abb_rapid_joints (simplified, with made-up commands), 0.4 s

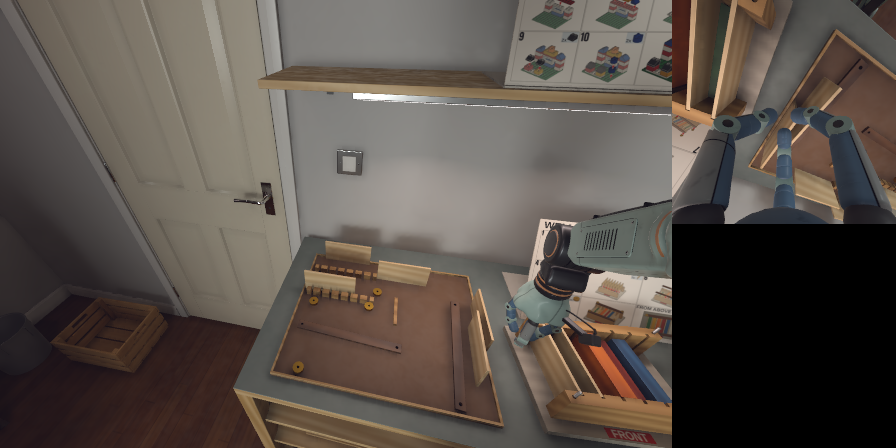R joints 11 23 102 -2 50 -100, 470 -102 1014, -2 -4 -100, -1 100 -4, 19, tips 0 -17 147, 15 9 146, -15 9 147. Torso joints 307. Base. Camera 54 229 1574, 78 18 -60, 22 -98 0
MoveAbsJ [11.1,23.5,102.4,-1.6,49.6,-100.3], v10, fine, tool0;
g_MoveTo 19.4;
Set_thumb [0.0,-17.5,146.6];
Set_index [15.3,8.8,146.3];
Set_middle [-15.3,9.4,146.8];
Set_torso [306.8];
Set_base [0.0,0.0,0.0];

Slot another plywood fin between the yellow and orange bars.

MoveAbsJ [5.2,22.8,105.8,0.3,46.2,-93.3], v200, fine, tool0;
g_MoveTo 19.1;
Set_index [15.4,8.8,146.2];
Set_middle [-15.4,9.4,146.9];
Set_base [0.0,0.2,0.0];
